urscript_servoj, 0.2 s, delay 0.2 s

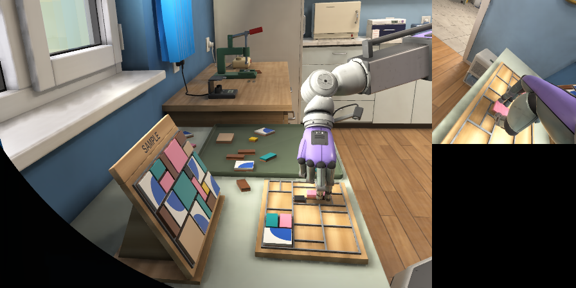R joints -21 80 141 35 -65 -72, 622 329 822, 0 -2 -100, 13 99 -2, 19, tips 15 29 121, 23 63 123, 6 64 122, -8 29 64, -17 31 56. Torso joints 630. Base. Camera 777 1093 1205, 9 -94 -33, -100 -8 -4
servoj([-0.3661, 1.4019, 0.141, 0.6052, -1.1421, -1.2616])
rq_move(204)
set_thumb([0.015, 0.029, 0.121])
set_index([0.023, 0.063, 0.123])
set_middle([0.006, 0.064, 0.122])
set_ring([-0.008, 0.029, 0.064])
set_little([-0.017, 0.031, 0.056])
set_torso([0.630])
set_base([0.000, 0.000, 0.0000])

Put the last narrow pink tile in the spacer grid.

servoj([-0.3594, 1.3962, 0.138, 0.6280, -1.1281, -1.2845])
rq_move(245)
set_thumb([0.017, 0.041, 0.118])
set_index([0.023, 0.057, 0.122])
set_middle([0.006, 0.059, 0.120])
set_ring([-0.008, 0.029, 0.063])
set_little([-0.016, 0.031, 0.057])
